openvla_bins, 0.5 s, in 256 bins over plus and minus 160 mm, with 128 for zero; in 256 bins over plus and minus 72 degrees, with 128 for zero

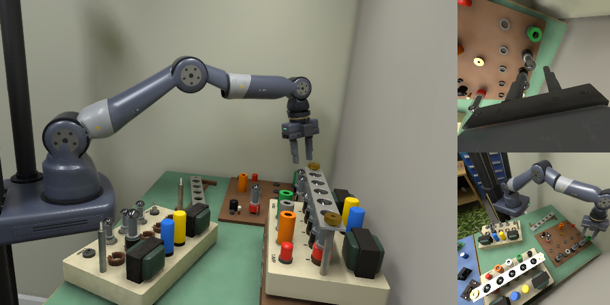R 239 18 1101, 12 97 23, 90 -21 38, 41. Base. Camera 1255, 7 -96 -29

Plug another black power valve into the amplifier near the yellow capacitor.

128 131 129 116 67 115 96 128 128 128
